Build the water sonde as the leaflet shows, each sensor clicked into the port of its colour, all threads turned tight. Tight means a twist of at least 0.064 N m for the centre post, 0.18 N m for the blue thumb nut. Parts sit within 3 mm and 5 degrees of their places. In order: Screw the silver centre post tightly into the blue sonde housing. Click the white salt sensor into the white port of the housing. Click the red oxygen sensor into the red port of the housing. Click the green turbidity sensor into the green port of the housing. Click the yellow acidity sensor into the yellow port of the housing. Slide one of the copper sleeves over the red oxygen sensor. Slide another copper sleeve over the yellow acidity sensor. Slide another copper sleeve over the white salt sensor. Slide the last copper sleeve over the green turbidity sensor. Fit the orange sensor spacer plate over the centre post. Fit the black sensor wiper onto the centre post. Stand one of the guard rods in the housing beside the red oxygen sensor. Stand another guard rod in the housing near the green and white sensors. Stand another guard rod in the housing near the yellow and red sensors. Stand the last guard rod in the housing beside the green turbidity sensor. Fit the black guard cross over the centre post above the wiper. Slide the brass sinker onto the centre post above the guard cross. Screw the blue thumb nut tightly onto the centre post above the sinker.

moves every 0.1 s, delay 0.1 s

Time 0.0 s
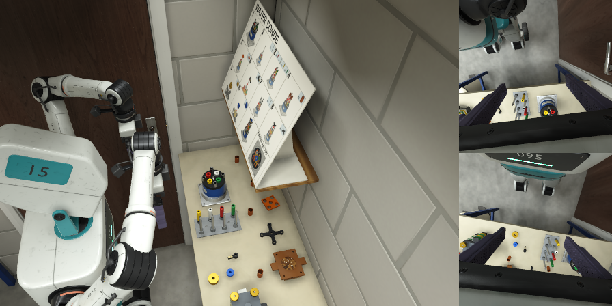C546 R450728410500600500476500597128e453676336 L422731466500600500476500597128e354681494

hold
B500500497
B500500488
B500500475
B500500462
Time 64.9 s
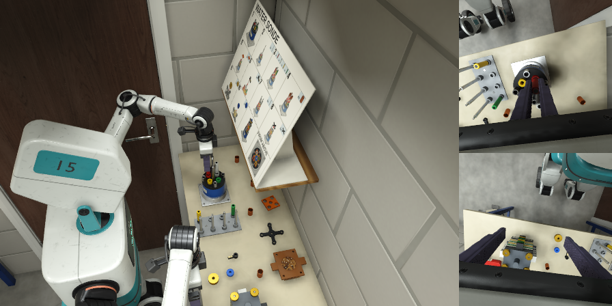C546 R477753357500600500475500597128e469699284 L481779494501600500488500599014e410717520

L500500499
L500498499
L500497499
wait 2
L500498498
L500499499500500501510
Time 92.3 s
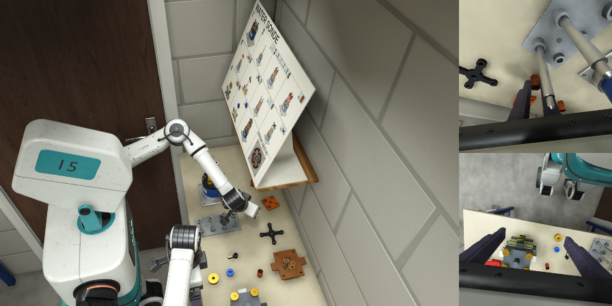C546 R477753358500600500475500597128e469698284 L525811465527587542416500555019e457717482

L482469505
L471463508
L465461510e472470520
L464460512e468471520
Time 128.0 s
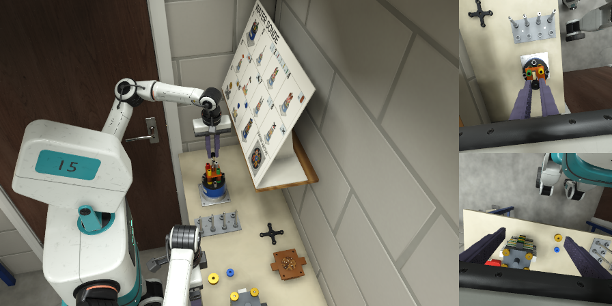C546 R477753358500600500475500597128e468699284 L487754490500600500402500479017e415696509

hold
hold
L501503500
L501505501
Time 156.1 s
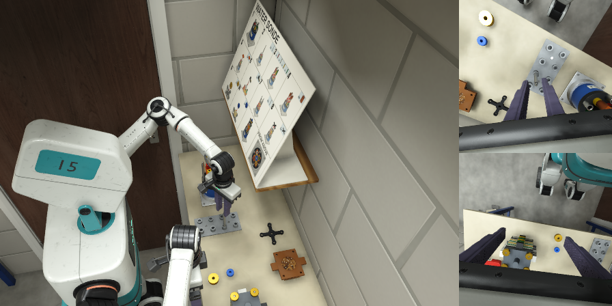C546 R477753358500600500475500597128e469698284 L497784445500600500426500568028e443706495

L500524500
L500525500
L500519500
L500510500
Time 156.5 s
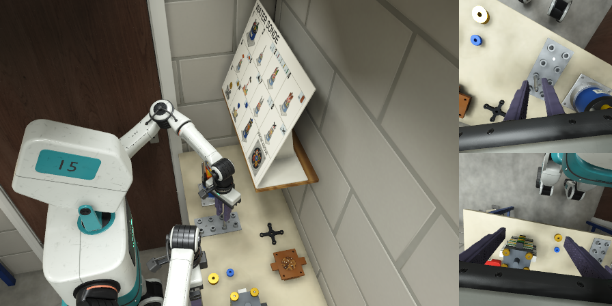C546 R477753358500600500475500597128e469698284 L497794445500600500426499568028e445710496

L500503500
L500500500
L500500500500500500472
hold
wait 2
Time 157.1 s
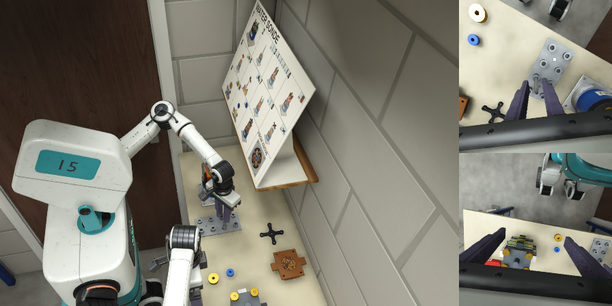C546 R477753358500600500475500597128e468698284 L497795445500600500426500568019e445710496

hold
hold
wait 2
L500487500e496491499
L499473503500499500500
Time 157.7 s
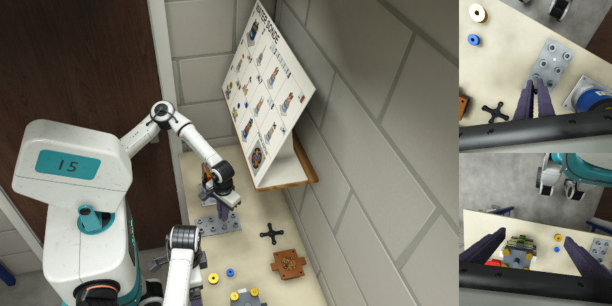C546 R477753358500600500475500597128e468698284 L497794445500600500426499568009e445709496

L497463512500493500500
L494461523500486500500
L491465533500479500500
L490470540500475500500e472489517
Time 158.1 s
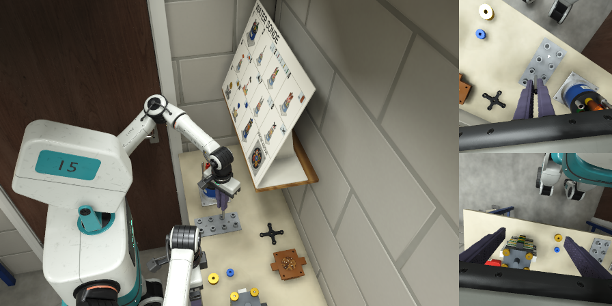C546 R477753358500600500475500597128e468699284 L496778452500600500417500556009e436703501

L490473542500473500500e471491516
L490473542500474500500e473493514
L490475538500478501500
L491478532501482501500
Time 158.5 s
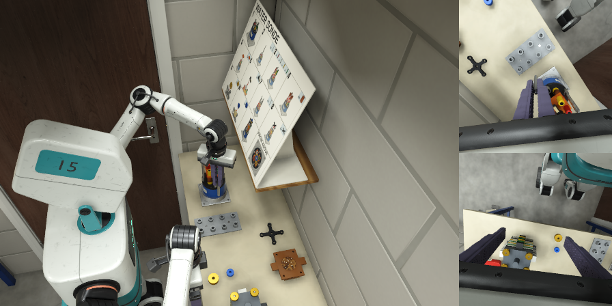C546 R477753358500600500475500597128e468698284 L491766470500600499402501519009e424700508

L494487522501489500500
L497495513501495500500
L499499506
L500500502
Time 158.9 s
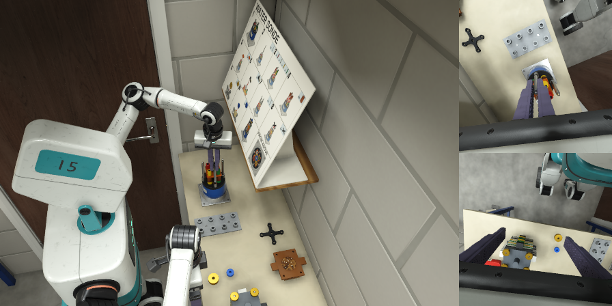C546 R477753358500600500475500597128e468698284 L489761479500600500400500505009e421700509

hold
hold
L500507500
L500514500
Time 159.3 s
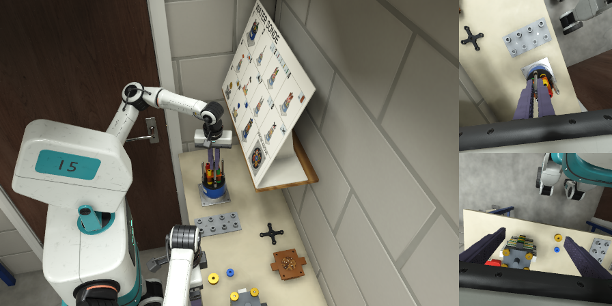C546 R477753358500600500475500597128e469698284 L489762479500600500400500505009e421701510

L500516500
L500513500
L500508500
hold
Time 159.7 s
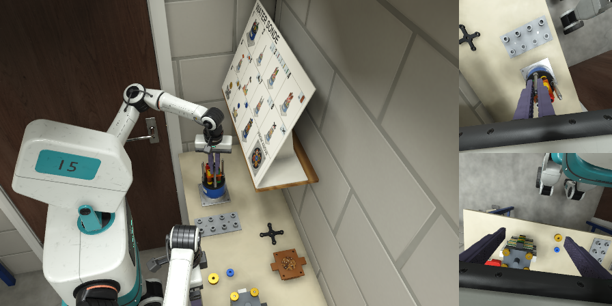C546 R477753358500600500475500597128e469698284 L489768479500600500400500505009e421703511

hold
L500499500
hold
L500503500
L500507500
L500508500
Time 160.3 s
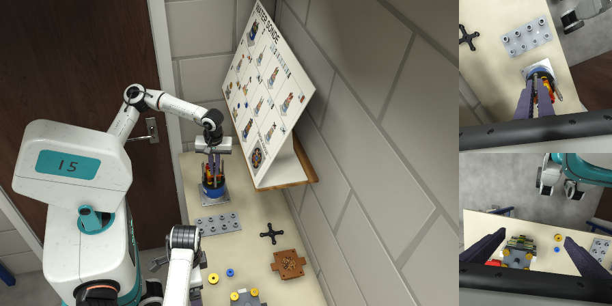C546 R477753358500600500475500597128e468698284 L489770479500600500400500505009e421704511

L500506500
L500503500
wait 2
L500501500500500500510
hold
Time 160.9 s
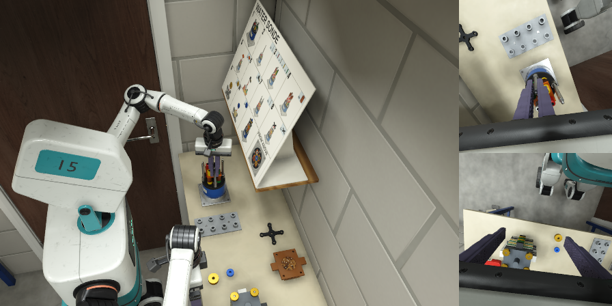C546 R477753358500600500475500597128e469698284 L489771479500600500400500505009e421704511

hold
hold
hold
hold
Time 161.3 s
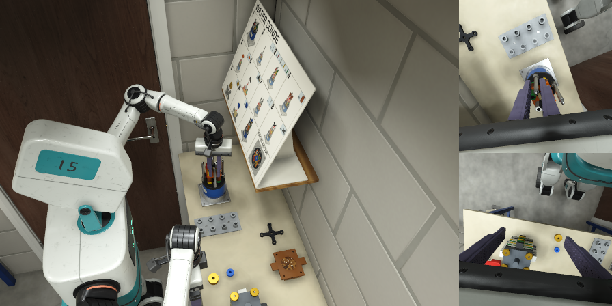C546 R477753358500600500475500597128e469698284 L489772479500600500400500505019e421704511

L500501494e502496497
L500505482e506495494
L502512471501505500500e514496490
L507520464503514500500e524498485
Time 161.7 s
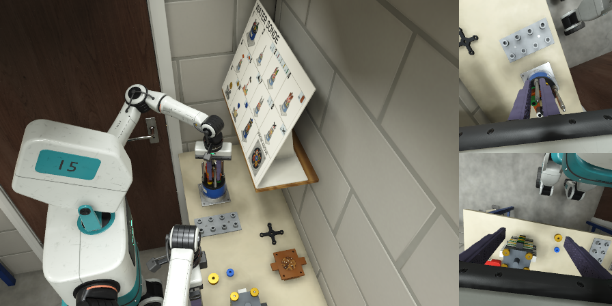C546 R477753358500600500475500597128e468699284 L489774472500600501400500508019e424703509

L514527464505522499540e532500480
L522530468506526498540
L529531474507528497540
L534531478507531496540
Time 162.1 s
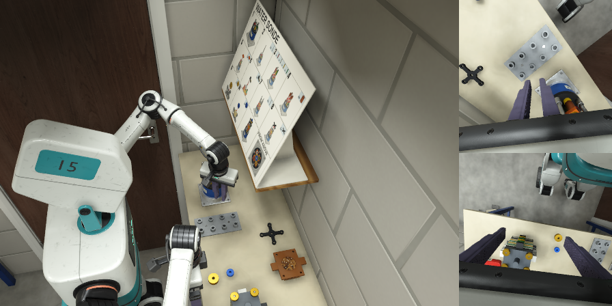C546 R477753358500600500475500597128e468698284 L498787458504599510410499544035e439704499

L538530481506532495540
L541528484505532494540
L544526485505532493539e521516482
L546524486504531492500e518515483
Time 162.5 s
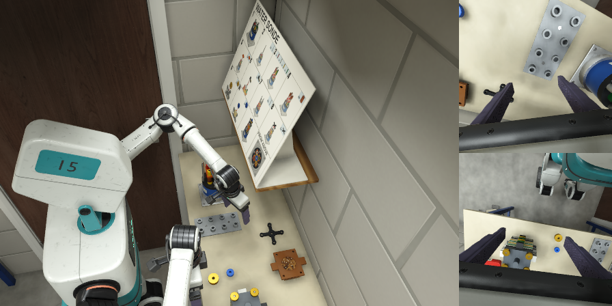C546 R477753358500600500475500597128e468698284 L516800450518598513442499581115e451712489

L548520486503529492500e516519486
L550516486502527493500e516522485
L548512487501522494500
L544507489501514495500
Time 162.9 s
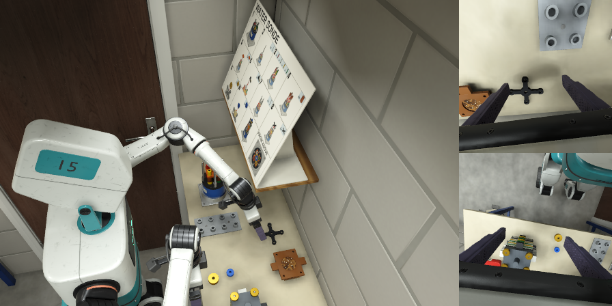C546 R477753358500600500475500597128e468698284 L537808443531595507479500598115e459721482

L534505492501507497500
L521506496500502498500
L511505499
hold
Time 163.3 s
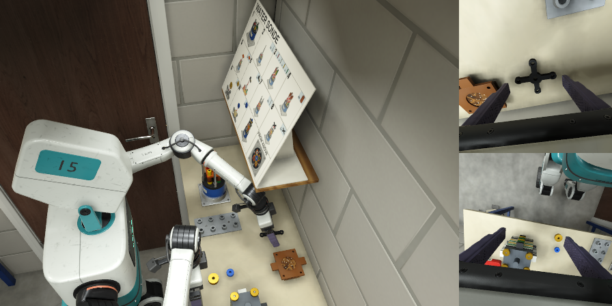C546 R477753358500600500475500597128e468698284 L547811440533594505485500599115e463727475

hold
hold
hold
L501505502
L501510502
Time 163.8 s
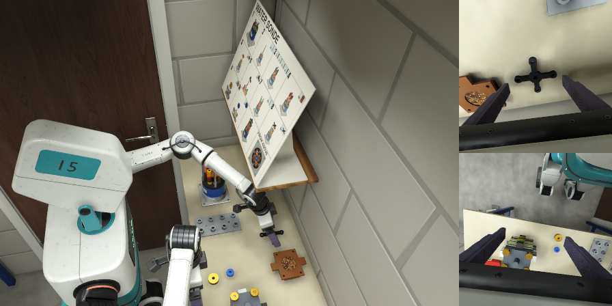C546 R477753358500600500475500597128e468698284 L547811440534594505485500599115e463727475

L500510501
L500507500
hold
hold
